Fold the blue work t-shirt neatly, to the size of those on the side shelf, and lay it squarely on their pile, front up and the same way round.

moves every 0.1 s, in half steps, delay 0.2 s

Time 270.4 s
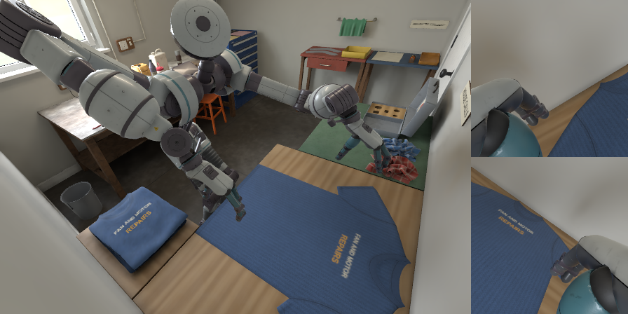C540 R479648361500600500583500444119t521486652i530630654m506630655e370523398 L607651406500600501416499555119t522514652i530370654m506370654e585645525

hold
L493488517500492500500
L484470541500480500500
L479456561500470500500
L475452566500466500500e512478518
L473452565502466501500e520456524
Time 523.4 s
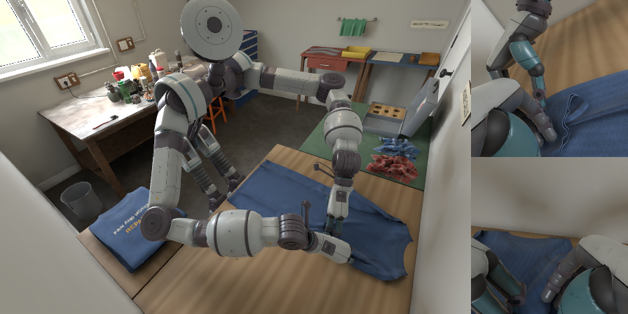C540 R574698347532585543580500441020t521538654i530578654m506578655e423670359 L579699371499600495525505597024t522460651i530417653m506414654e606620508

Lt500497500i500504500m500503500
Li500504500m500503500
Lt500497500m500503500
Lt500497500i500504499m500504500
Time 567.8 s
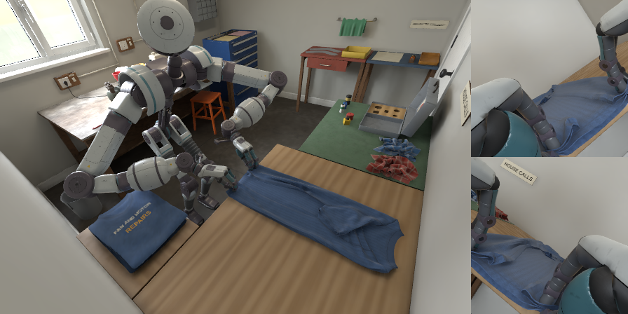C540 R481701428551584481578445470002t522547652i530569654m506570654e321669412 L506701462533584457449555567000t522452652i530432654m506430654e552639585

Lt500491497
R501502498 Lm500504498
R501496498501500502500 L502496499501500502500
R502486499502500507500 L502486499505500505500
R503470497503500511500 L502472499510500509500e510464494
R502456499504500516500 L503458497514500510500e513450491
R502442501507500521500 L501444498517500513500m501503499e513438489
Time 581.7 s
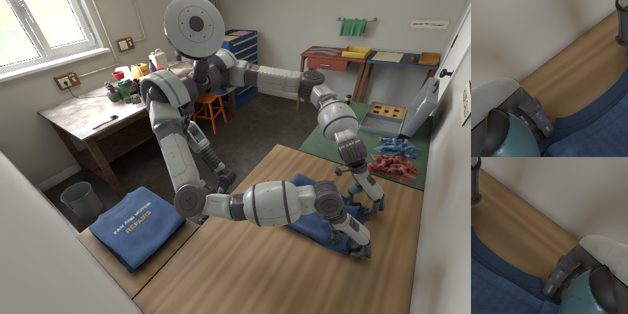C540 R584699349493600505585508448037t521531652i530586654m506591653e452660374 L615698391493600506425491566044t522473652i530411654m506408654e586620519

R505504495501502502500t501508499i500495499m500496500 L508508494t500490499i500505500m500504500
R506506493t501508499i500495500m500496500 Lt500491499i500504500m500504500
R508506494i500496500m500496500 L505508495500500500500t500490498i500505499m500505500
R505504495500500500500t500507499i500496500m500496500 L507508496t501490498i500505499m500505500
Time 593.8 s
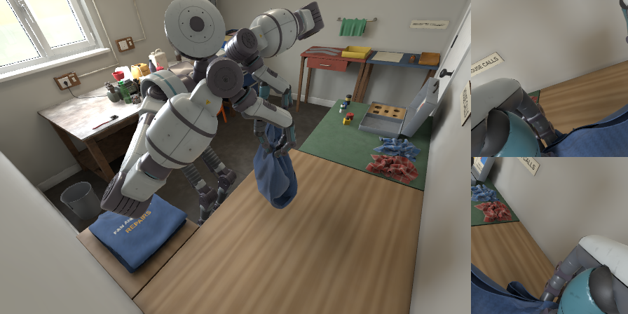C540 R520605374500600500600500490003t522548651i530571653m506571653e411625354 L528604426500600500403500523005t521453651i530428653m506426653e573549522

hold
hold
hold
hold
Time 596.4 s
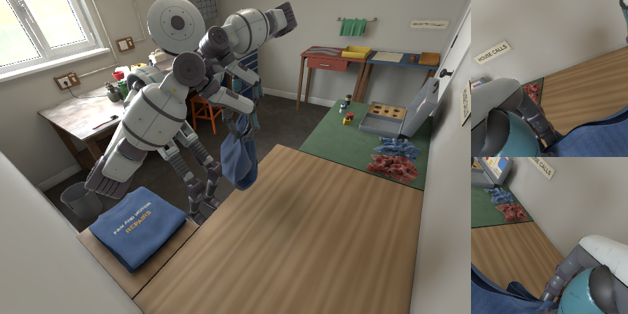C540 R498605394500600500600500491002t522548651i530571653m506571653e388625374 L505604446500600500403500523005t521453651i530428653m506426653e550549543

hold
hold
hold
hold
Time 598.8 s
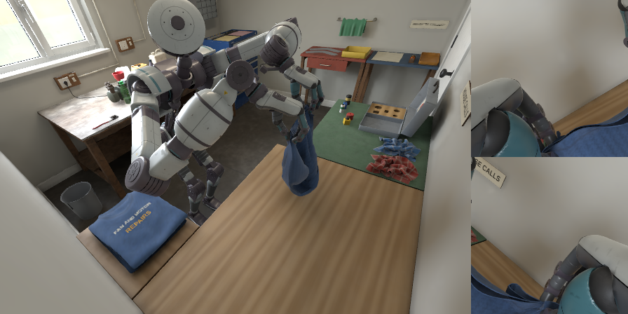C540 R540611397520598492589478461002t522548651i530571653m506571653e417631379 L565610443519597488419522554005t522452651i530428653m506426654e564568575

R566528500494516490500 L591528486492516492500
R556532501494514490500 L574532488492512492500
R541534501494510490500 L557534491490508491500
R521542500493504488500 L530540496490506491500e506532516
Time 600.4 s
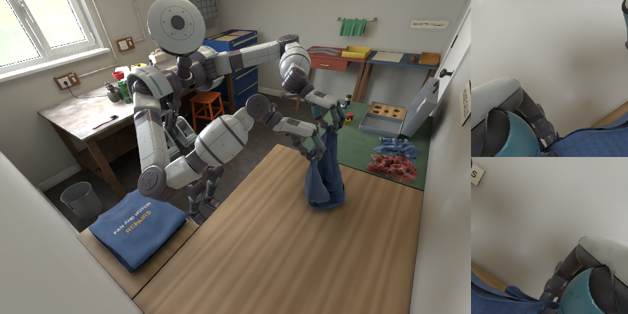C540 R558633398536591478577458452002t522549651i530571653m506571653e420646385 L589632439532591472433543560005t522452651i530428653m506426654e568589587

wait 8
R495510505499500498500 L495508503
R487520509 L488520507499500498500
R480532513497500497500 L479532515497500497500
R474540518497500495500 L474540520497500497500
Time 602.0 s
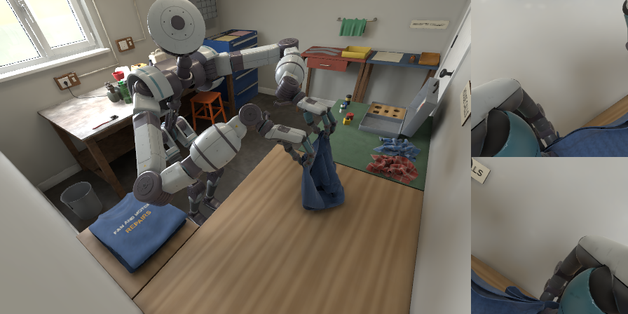C540 R552643402539589476575454453002t522549651i530571653m506571653e413653386 L583642444535588469434547559005t522452651i530428653m506426654e568595590

R451558534496500493500 L450558536493500494500e497544524
R450554536496500493500 L450554536496500493500e497538518
R449552535496500493500 L448552537496500493500e497540520
R447556539495500495500 L448554537495500495500e495544517
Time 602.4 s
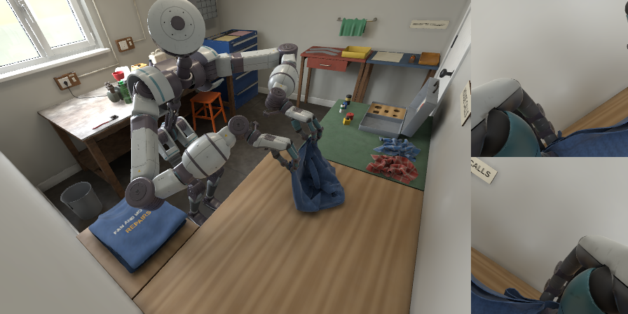C540 R542655409545585473572448455002t522549651i530571653m506571653e402662387 L573654451539585465436552557005t522452651i530428653m506426654e568603595

R448552537496500493500 L448552537493500494500e494542515
R447552539496500493500 L446552537493500494500e494540513
R448552537496500493500 L445552539495500495500e494542513
R448550537495500495500 L447550539495500495500e492544512
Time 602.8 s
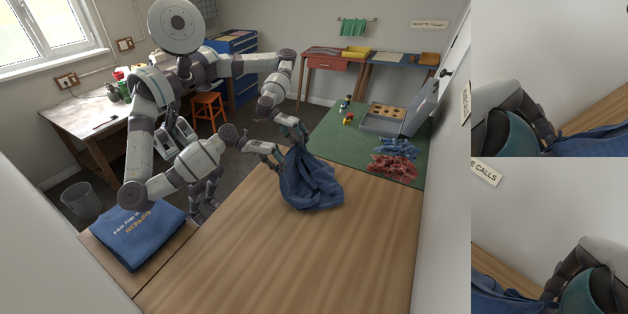C540 R532666417549582470569442457002t522549651i530571654m506571653e389668390 L563665459543582461439558554004t522452651i530428653m506426654e567612599

R447550539495500495500 L447550539495500495500e491546510
R447548539495500495500 L447548539495500495500e490544506
R445550541495500495500 L445548539495500495500e491544504
R445548539496500493500 L444548538495500495500e491546504
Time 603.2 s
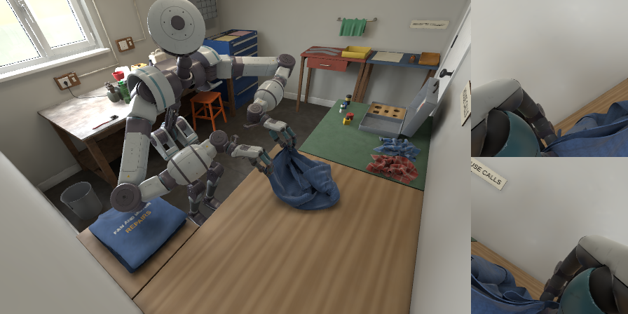C540 R521676425553578467566438459002t522549651i530571654m506571653e378674394 L552675467546578458442562552004t522452651i530428653m506426654e566620602

R441552540498500493500 L442546538496500493500e489548503
R497498495501500498500 L498496493500500500500e500498500
R497502495
hold
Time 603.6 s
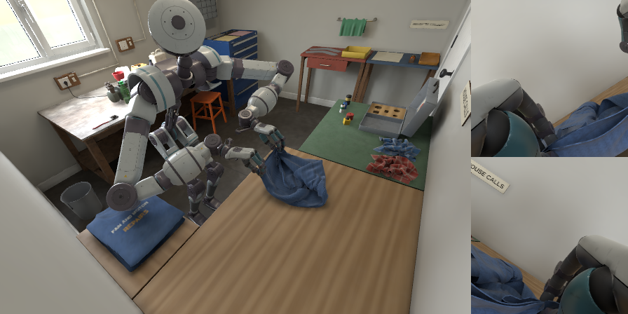C540 R515680430555576465564434461002t522549651i530571654m506571653e370677398 L541684476549575455444566550004t522452651i530428653m506426654e564630604

hold
hold
hold
R499502496e502490492
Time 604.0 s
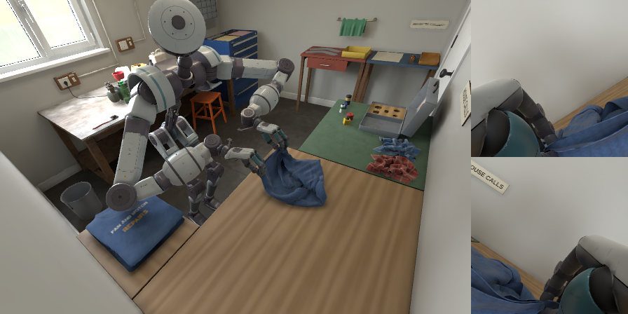C540 R515681430556575465564434461002t522549651i530571654m506571653e369677398 L545681472548576456443565550004t522452651i530428653m506426654e565627604

Re506482485
Re507476481
hold
hold
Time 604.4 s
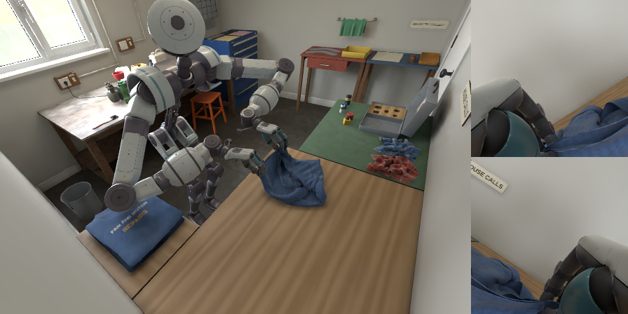C540 R514681429556575465564434460002t522549651i530571654m506571653e369675397 L545681472548576456443565550004t522452651i530428653m506426654e565627604

R499500502
hold
hold
Re504492495
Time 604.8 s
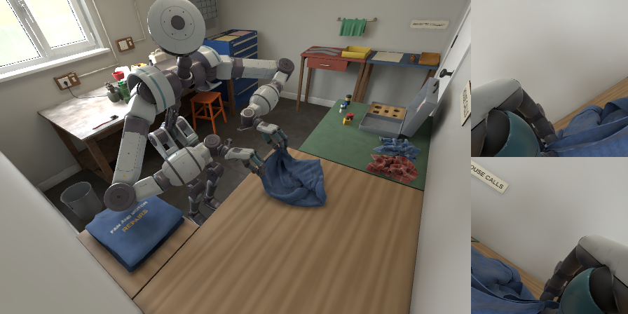C540 R514681430556575465564434460002t522549651i530571654m506571653e370674395 L545681472548576456443565550004t522452651i530428653m506426654e565627604

Re509476482
Re514460473
Re517454469
Re518454472
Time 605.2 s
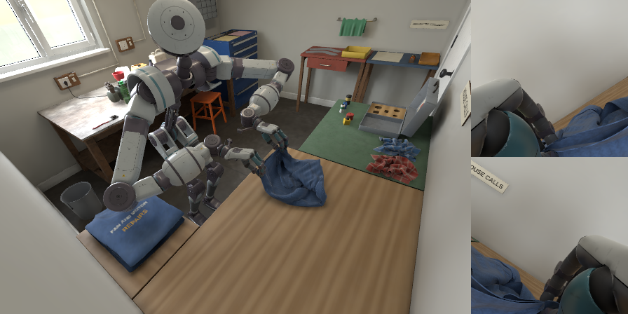C540 R514681429556575465564434461002t522549651i530571654m506571653e371672394 L545681472548576456443565550004t522452651i530428653m506426654e565627604

Re518456474
Re518456474
Re519456476
Re521456479
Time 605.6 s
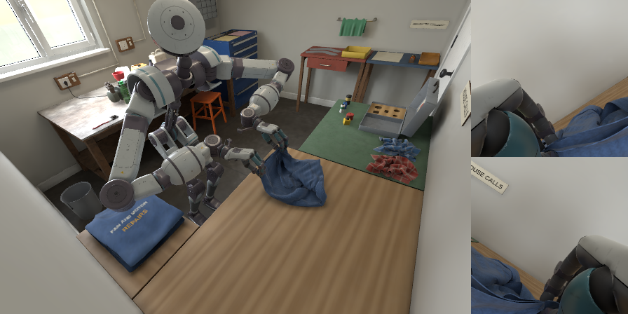C540 R514681429556575465564434461002t522549651i530571654m506571653e374662388 L545681472548576456443565550004t522452651i530428653m506426654e565627604

Re521456479
Re520458481
R500500500e522458481
Re521456483
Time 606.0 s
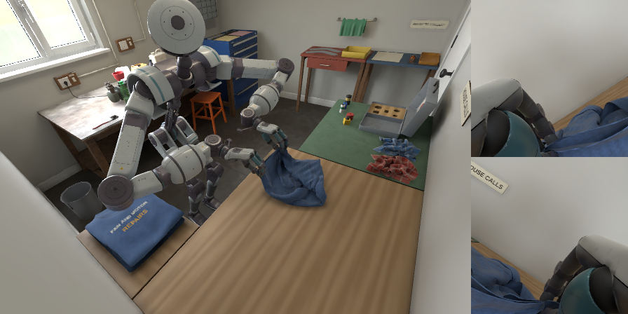C540 R514681429556575465564434461002t522549651i530571654m506571653e378654383 L545681472548576456443565550004t522452651i530428653m506426654e565627604

Re523456484
Re523456486
Re525458486
Re525456486
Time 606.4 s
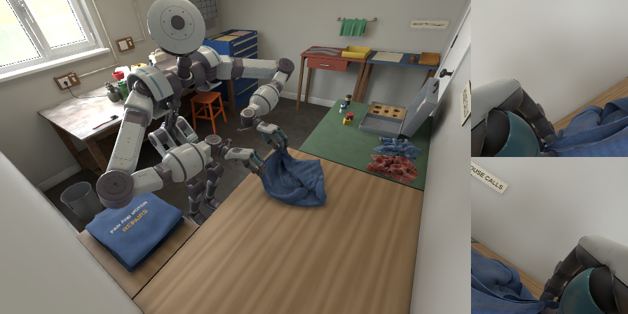C540 R514681429556575465564434461002t522549651i530571654m506571653e382645379 L545681472548576456443565550004t522452651i530428653m506426654e565627604

Re522464489
R500500500
hold
hold
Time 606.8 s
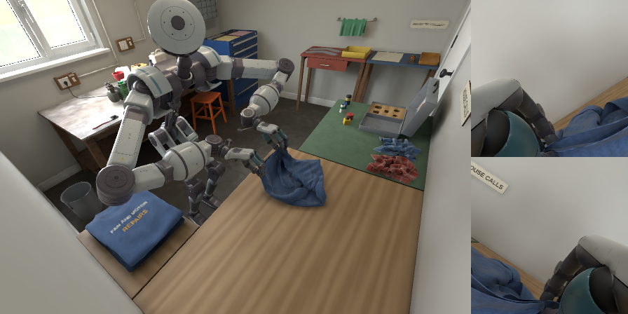C540 R515681429556575465564434461002t522549651i530571654m506571653e387637377 L545681472548576456443565550004t522452651i530428653m506426654e565627604

hold
B497500500
B486500500
B471500500
B457500500
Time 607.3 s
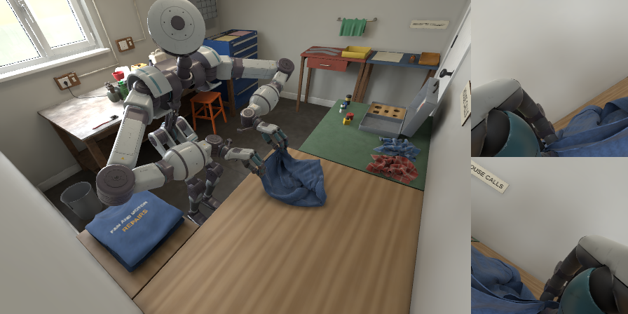C540 R514681429556575465564434461002t522549651i530571654m506571653e387636377 L545681472548576456443565550004t522452651i530428653m506426654e564627604

B450500500
B453500500
B466500500
B484500500
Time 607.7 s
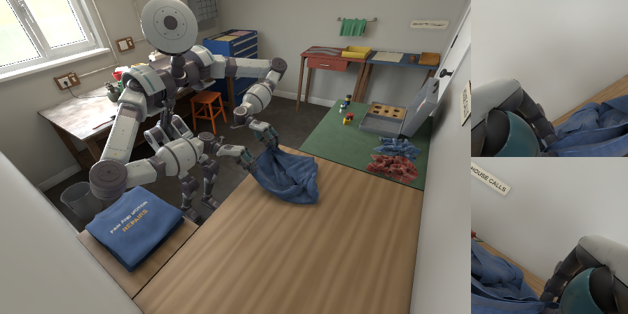C540 R502681439556575465564434461002t522549651i530571654m506571653e375636386 L533681481548576456443565550004t522452651i530428653m506426654e552627613

hold
hold
hold
hold
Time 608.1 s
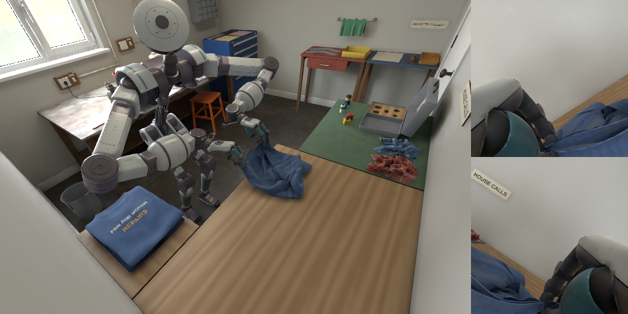C540 R494680445556575465564434461002t522549651i530571654m506571653e367636391 L525680487548576456443565550004t522452651i530428653m506426654e545627618

hold
hold
hold
hold
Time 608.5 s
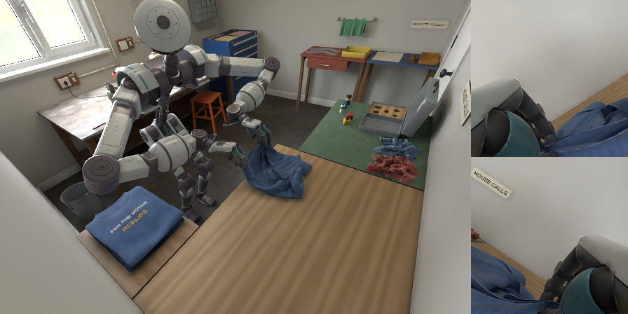C540 R495681444556575465564434461002t522549651i530571654m506571653e368636391 L526680487548576456443565550004t522452651i530428653m506426654e545627618

hold
hold
hold
hold
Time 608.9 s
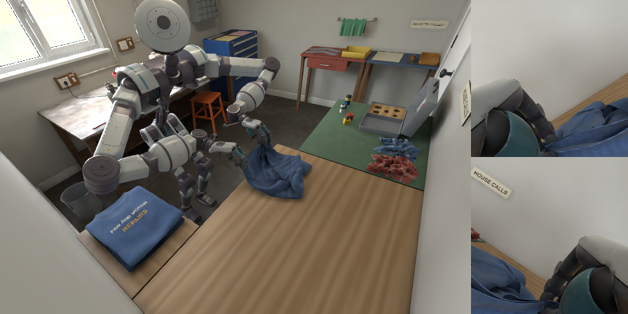C540 R495681444556575465564434461002t522549651i530571654m506571653e367636391 L526681486548576456443565550004t522452651i530428653m506426654e545627618

hold
hold
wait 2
R500506500 L502506499
R498514499 L502512499
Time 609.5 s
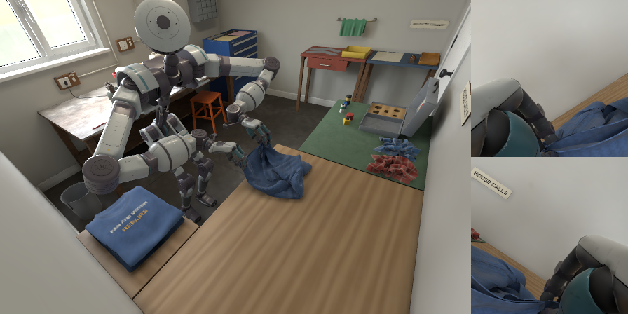C540 R495681444556575465564434461002t522549651i530571654m506571653e367636391 L526681486548576456443565550004t522452651i530428653m506426654e545627618

R498522501 L505520497
R498528501 L505526495
R497536503501500502500 L508534494e501510490
R495542503 L510538493502500501500e499512487
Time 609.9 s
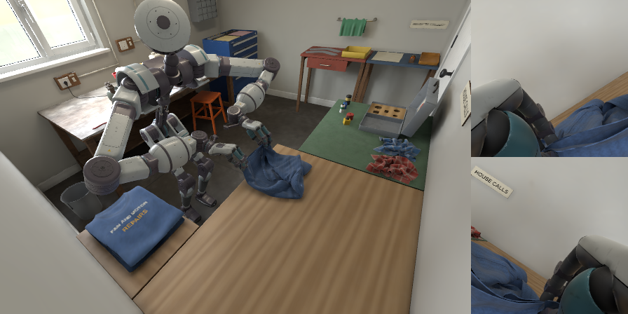C540 R494684444556575465564434461002t522549651i530571654m506571653e367638392 L526684486548576456443565550004t522452651i530428653m506426654e545628618

R495540503 L510536494e498514491
R498532501502500501500 L507532496e498514493
R499524502 L505524497
R498518501t501507498 L505516497
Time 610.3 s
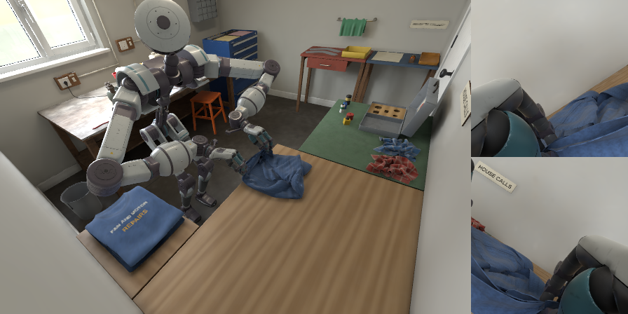C540 R493692445555576466565435460002t522549651i530571654m506571653e367641393 L528691485548576457443564551004t522452651i530428653m506426654e545631616

R497510503t501503499i500497499m500501500 L501508498t501497499i500503499m500501499
Rt500497501i500501500m500503501 Lt500503501i500499500m500499500
R498498501t500489502i500507501m500508502 L498500501t500512502i500493501m500494501
R497496503t500491502i500504501m500504501e501492496 L497498503t499509502i500496501m500497501
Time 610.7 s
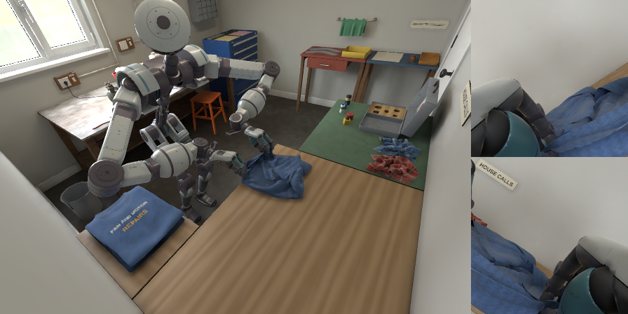C540 R493695445555576466565436460003t522549651i530572654m506572653e367643393 L529694484548576457443565551005t522452651i530427653m506426654e544633616

R492492506t500490502i500506501m500505501 L492494506t500511502i500493501m500495501
R489490509t500497500i500502500m500501500 L487490509i500497501m500499500
R480490513t500496500i500504500m500504500 L479490515t500506500i500495500m500496500
R475488516t500494500i500506500m500506500 L474488520t500506500i500494500m500494500e498498506
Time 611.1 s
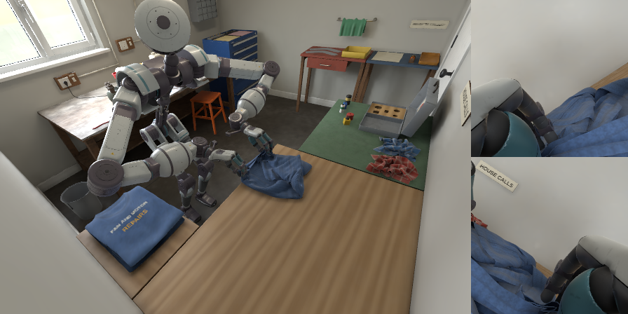C540 R492694446555576466565436460020t521538653i530578655m505578655e367642393 L527693485548576457443564551023t521464654i530420655m505421655e544633616

R474480518501500504500t500491500i500509500m500509500 L469482522503500503500t500507500i500492500m500491500
R479476517502500507500t500489500i500511500m500511500 L472476519505500505500t500509500i500490500m500489500
R487482511503500505500t500490500i500510500m500510500 L482484514t500508500i500492500m500491500
hold
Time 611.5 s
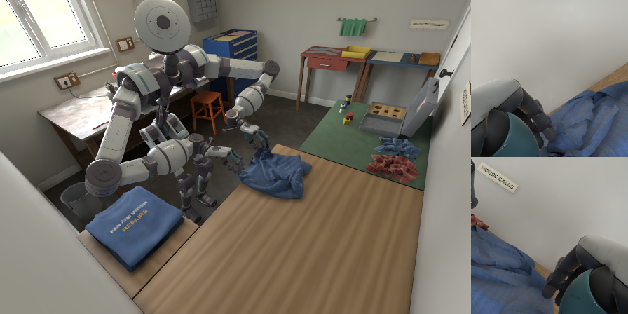C540 R487691449554578467566437460035t521530653i530586655m505586655e365642393 L522690489547578458442563552038t521471654i530413655m505413655e544632618

L500500500502500501500
hold
hold
hold
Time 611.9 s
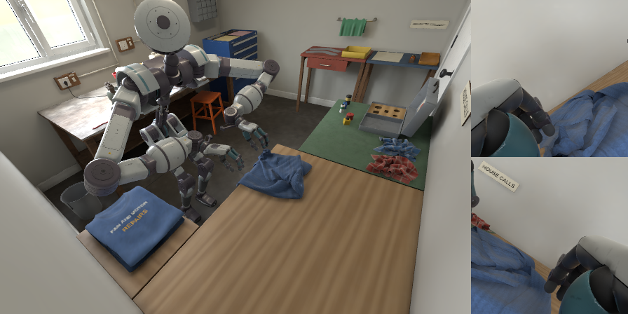C540 R486689450553579467567438459051t521522653i530594655m505594655e364641393 L520688490546579459441562552051t521478654i530406655m505406655e544632619

hold
hold
hold
hold
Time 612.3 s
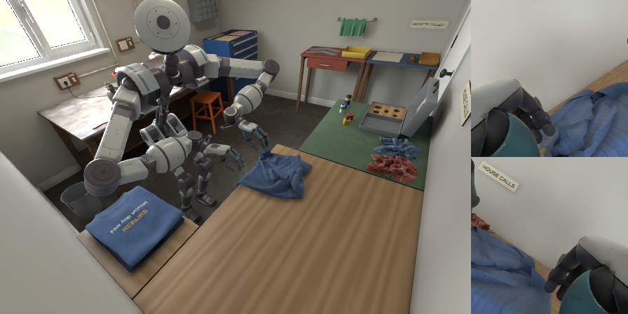C540 R486689450553579467567438459051t521522653i530594655m505594655e365641393 L520688491546579459441562553052t521478654i530406655m505406655e544631619

hold
hold
hold
hold
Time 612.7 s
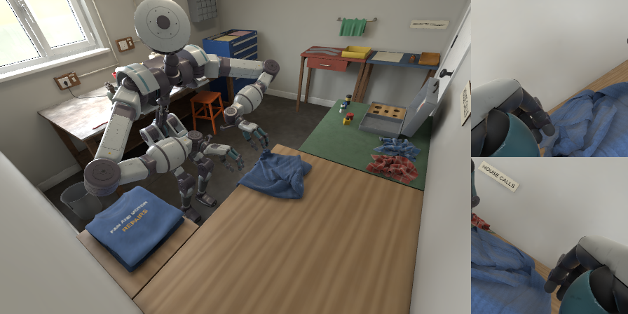C540 R486689450553579467567438459051t521522653i530594655m505594655e365641393 L520688490546579459441562553052t521478654i530406655m505406655e544631618

hold
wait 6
R506494500501496502500 L503494503
R513486499503492505500e502474492 L505486505501502502500
R518478501504488509500 L510478509505504505500
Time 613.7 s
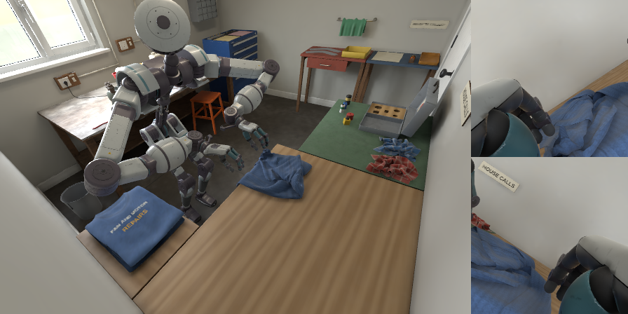C540 R486689450553579467567438459051t521522653i530594655m505594655e365641393 L520688490546579459441562553052t521478654i530406655m505406655e544631618

R524472503503482511500 L513472512507506506500e498460531
R531464502504476514500 L518464516508506508500e495450540
R537458502508474517500 L520460518508508508500e490448549
R539456503508472517500 L521458521508508508500e489444555
